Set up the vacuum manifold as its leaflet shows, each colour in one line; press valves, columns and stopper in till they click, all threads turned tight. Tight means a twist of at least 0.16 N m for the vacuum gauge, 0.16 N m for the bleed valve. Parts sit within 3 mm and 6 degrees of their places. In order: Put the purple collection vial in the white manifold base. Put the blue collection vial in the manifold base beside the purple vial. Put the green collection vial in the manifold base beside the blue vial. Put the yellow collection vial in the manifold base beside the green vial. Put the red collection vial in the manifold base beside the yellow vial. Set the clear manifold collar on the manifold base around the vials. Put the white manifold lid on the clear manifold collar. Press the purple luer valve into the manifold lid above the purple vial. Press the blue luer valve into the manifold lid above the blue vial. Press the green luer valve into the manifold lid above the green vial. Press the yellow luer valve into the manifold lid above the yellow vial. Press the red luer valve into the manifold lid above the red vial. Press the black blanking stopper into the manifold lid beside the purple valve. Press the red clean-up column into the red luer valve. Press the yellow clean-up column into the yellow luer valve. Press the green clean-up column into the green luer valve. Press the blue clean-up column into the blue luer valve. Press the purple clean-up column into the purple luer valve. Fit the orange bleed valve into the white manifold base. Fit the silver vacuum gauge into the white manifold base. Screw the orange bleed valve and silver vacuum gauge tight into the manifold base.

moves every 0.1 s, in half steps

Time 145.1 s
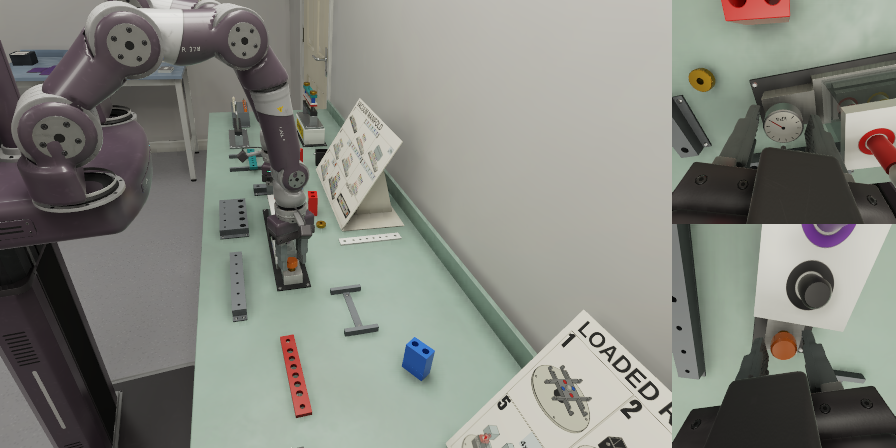C532 R480648440500600500576500565040e460524428 L463648514500600500496500400053e431528503

R497498499499398498500 L499498498498390501500
R497498499500398500500 L500498500500392500500
R499498498500404500500 L500498500500398500500
R499500498500442500500 L499498498500438500500
R498498501500480500500 L497498499500478500500
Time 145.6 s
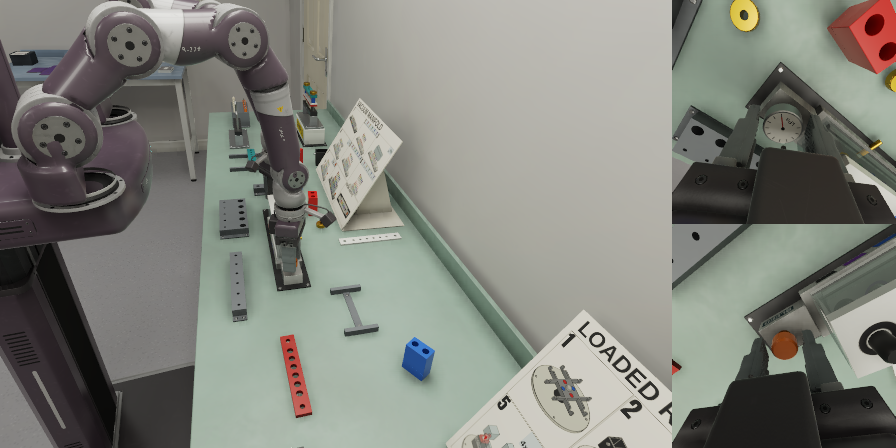C532 R479648440500600500512500599040e460524428 L463648514500600500568500427053e432528504

R498498501e502500504 Le495506498
R497498499500500500460 L498498501500502500460
L497498499500502500460
R499498498 L499498498500500500460
hold
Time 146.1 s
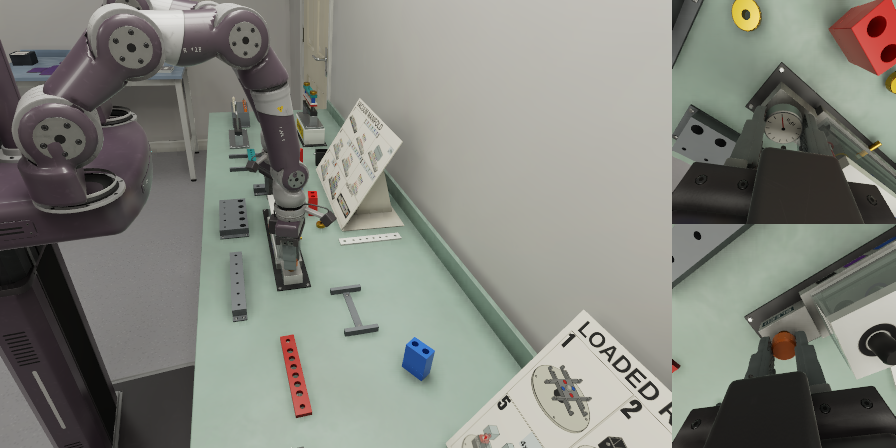C532 R479648440500600500511500599026e460524428 L463648514500600500569500427040e431529503

R499498498500508500500 L499498498500508500500
R499498498500544500500 L499498498500546500500
R499498498500582500500 L497498499500586500500
R499498498500598500500 L497498499500604500500
R499498498500602500500 L497498499500610500500
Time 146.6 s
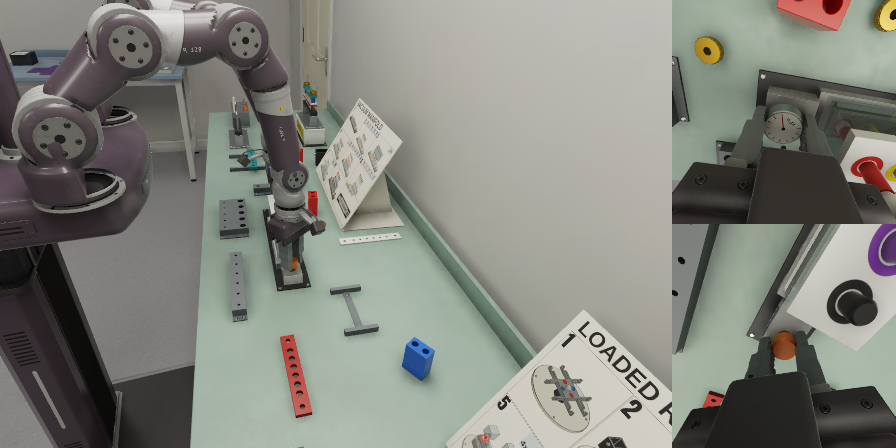C532 R479648440500600500566500576026e460524428 L463648514500600500512500401040e431529503

R499498498500602500500 L497498499500610500500
R500498500500602500500 L497498499500608500500
R500498500500602500500 L497496499500608500500
R500498500500602500500 L497496499500608500500
R499498498500602500500 L497496499500608500500
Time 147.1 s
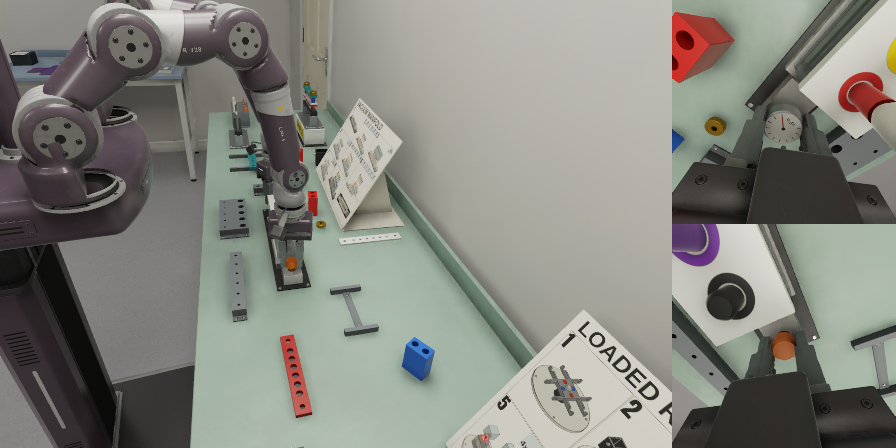C532 R479648440500600500599500489026e460524428 L463648514500600500421500438040e431529503

R499498498500602500500 L497496499500610500500
R499498498500604500500 L500496500500610500500
R500498500500602500500 L500496500500608500500
R500498500500602500500 L500496500500608500500
R500498500502602499500 L500496500500610500500
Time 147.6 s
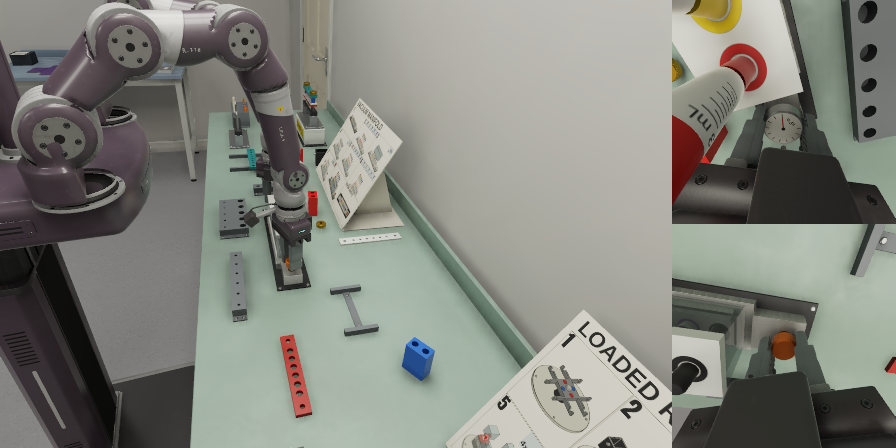C532 R479648440499600500547500412025e460524428 L463648514500600500407500536040e431529503

R500498500502602499500 L500496500498610501500
R500498500500596500500 L500496500498600501500
R500498500500560500500 L500496500500562500500
L500496500500522500500
hold
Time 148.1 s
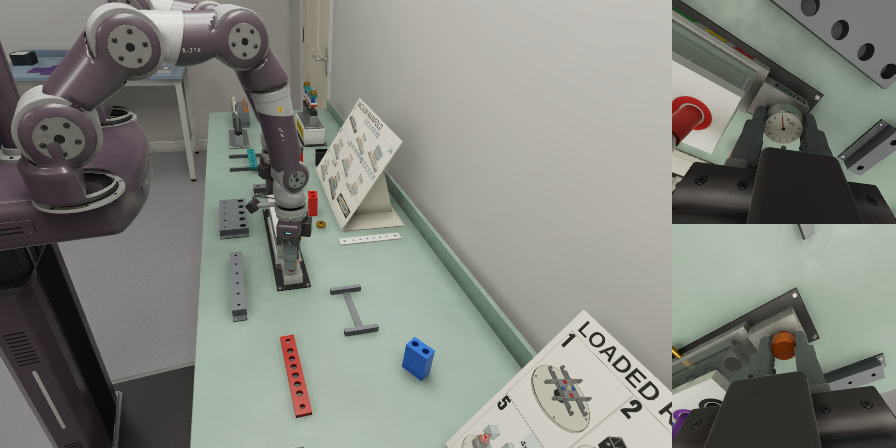C532 R479648440499600500494500400025e460525428 L462648514500600500442500582040e431529503

hold
R500498500499500498514 L500496500499500498513
hold
hold
R497498497
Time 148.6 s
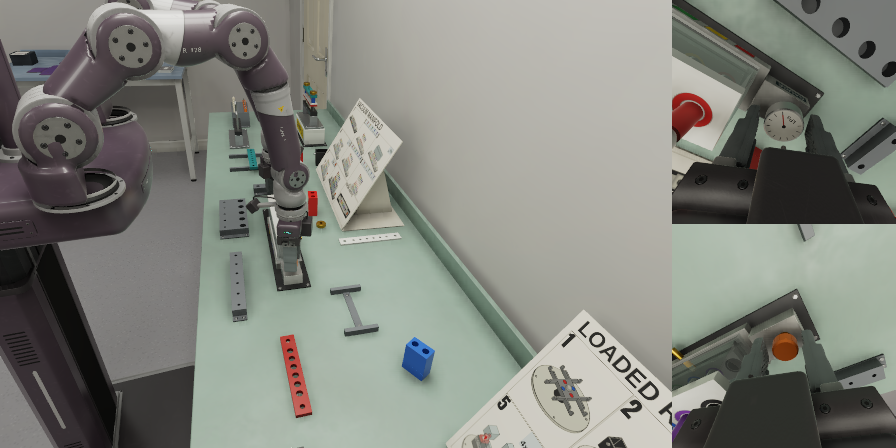C532 R479648440500600499494499400039e460524428 L463648514500600500442500582053e431528504

R497498497500492500500 L497498497500492500500
R497498499500458500500 L497498497500454500500
R500498500500420500500 L497498499501414502500
R500498500500400500500 L498498501501396502500
R499498498500398500500 L499498498500392500500
